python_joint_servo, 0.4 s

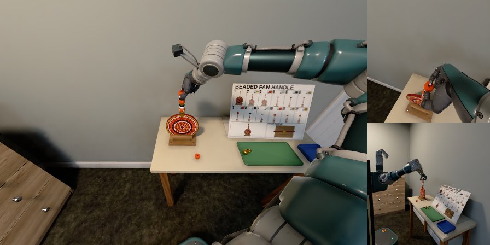R joints -29 121 37 113 85 -51 87, 561 -229 282, 19 39 -90, 89 -45 -1, 14, tips 17 25 107, 18 64 108, 7 44 73, -10 40 66, -21 39 59. Torso joints 527. Base. Head -25 42. Camera 128 -40 555, 67 -31 -67, -42 -91 0
arm.servo_j([-0.502, 2.106, 0.649, 1.975, 1.480, -0.882, 1.519])
arm.gripper.move(0.014)
arm.move_thumb(0.017, 0.025, 0.107)
arm.move_index(0.018, 0.064, 0.108)
arm.move_middle(0.007, 0.044, 0.073)
arm.move_ring(-0.010, 0.040, 0.066)
arm.move_little(-0.021, 0.039, 0.059)
torso.move(0.527)
base.move(0.000, 0.000, 0.000)
head.move(-0.437, 0.732)

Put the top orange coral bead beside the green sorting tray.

arm.servo_j([-0.469, 2.123, 0.672, 1.940, 1.553, -0.918, 1.468])
arm.gripper.move(0.000)
arm.move_thumb(0.017, 0.032, 0.105)
arm.move_index(0.019, 0.057, 0.105)
arm.move_middle(0.007, 0.044, 0.068)
arm.move_ring(-0.010, 0.040, 0.060)
arm.move_little(-0.020, 0.039, 0.056)
head.move(-0.435, 0.733)
